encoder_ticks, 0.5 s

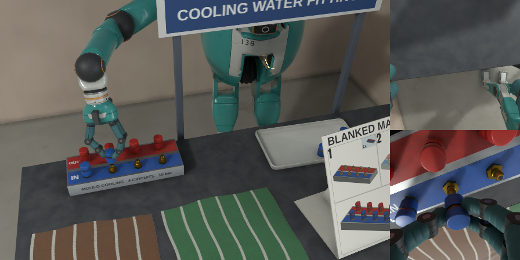R joints 66 62 -34 50 76 -82 -87, 618 -489 107, 30 10 -95, 9 99 13, 15, tips 0 -16 144, 12 16 146, -12 16 146. L joints 12 111 9 100 -69 91 -74, 373 485 266, 13 0 -99, 0 -100 0, 126, tips 0 75 145, 12 -74 147, -12 -74 147. Torso joints 480. Base. Camera 1458 -307 877, -77 4 -64, 6 100 -1
2803,2751,1661,2615,2912,1112,1059,15,0,-16,144,12,16,146,-12,16,146,2185,3310,2155,3182,1261,3083,1208,126,0,75,145,12,-74,147,-12,-74,147,480,0,0,2048

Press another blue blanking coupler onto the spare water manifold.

2796,2745,1663,2605,2914,1122,1047,1,0,9,132,12,-5,136,-12,-8,135,2185,3310,2155,3182,1261,3083,1208,126,0,75,145,12,-74,147,-12,-74,147,481,0,0,2048
